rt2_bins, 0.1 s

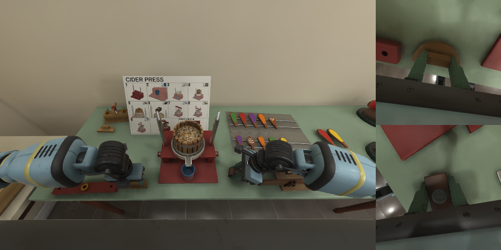R 379 -198 18, 11 35 -93, 95 -30 0, 35. L 339 212 26, 0 0 -100, 5 -100 0, 39. Base. Head 0 48. Camera 174 0 550, 67 0 -74, 0 -100 0

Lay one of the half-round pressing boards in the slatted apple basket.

0 128 128 128 128 128 128 196 128 127 137 128 128 126 255 128 128 128 128 128
